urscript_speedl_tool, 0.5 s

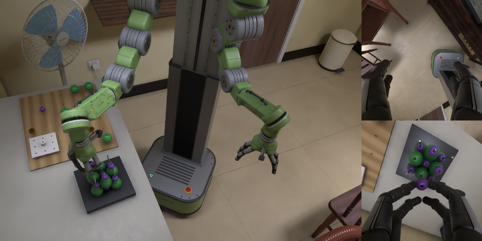R -264 994 648, 0 100 0, 80 0 -60, 20, tips 18 -17 146, 18 19 146, -18 9 144, -18 -8 144. L 385 1006 719, 0 100 0, -93 0 37, 126, tips 18 74 147, 18 -74 147, -18 -74 147, -18 74 147. Base. Camera 1993, 6 74 67, 100 -8 0

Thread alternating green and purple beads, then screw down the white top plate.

speedl(in_tool([-0.002, -0.003, 0.023, 0.00, 0.00, 0.00]), a=5) # right
rq_move(243) # right
set_thumb([0.000, 0.000, 0.000]) # right
set_index([0.000, 0.000, 0.000]) # right
set_middle([0.000, 0.000, 0.000]) # right
set_ring([0.000, 0.000, 0.000]) # right
speedl(in_tool([0.000, 0.001, 0.000, 0.00, 0.00, 0.00]), a=5) # left
rq_move(0) # left
set_thumb([0.000, 0.000, 0.000]) # left
set_index([0.000, 0.000, 0.000]) # left
set_middle([0.000, 0.000, 0.000]) # left
set_ring([0.000, 0.000, 0.000]) # left
set_base([0.000, 0.000, 0.000])
